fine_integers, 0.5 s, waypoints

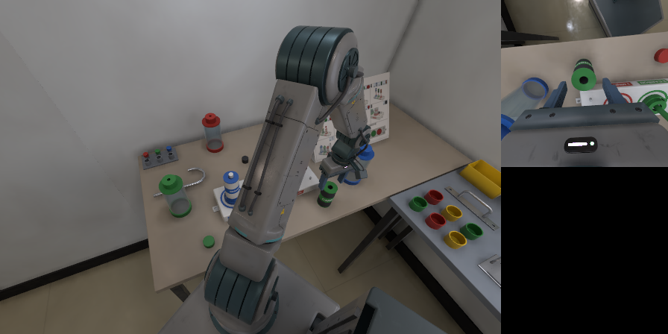R 49 -466 969, 0 1 -100, 50 87 1, 69. Base. Head -52 49. Camera -29 88 1610, 40 -52 -75, -79 -61 0
4876,-46593,96918,-8092,-30337,-127,6889,0,0,0,-9098,8552

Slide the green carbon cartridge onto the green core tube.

4659,-46583,92863,-8090,-30334,-97,6889,3,0,2,-9082,8549
